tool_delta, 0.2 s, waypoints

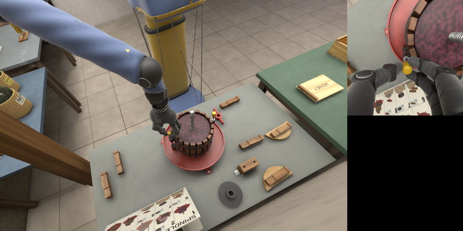R -102 672 359, 2 100 -8, 99 -4 -17, 6, tips 0 -15 176, 15 14 178, -15 12 177. Base. Camera 1631, -9 82 56, 99 11 0

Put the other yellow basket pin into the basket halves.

R500500498501500500510t500494500i500506500m500505500 B500501500
